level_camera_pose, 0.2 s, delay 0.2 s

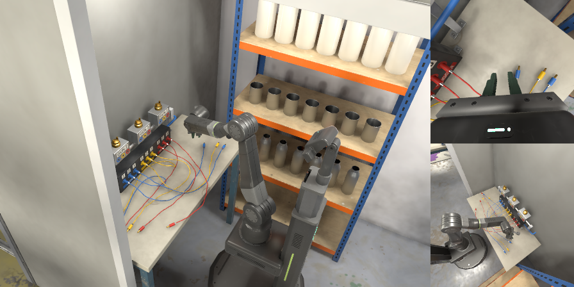R -46 1365 1630, -9 93 36, 97 0 25, 24. Base. Camera 2256, 3 66 75, 100 -4 0
R488841657491593536597500525024 B500500500

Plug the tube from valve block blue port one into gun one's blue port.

R498847659500593538600500499024
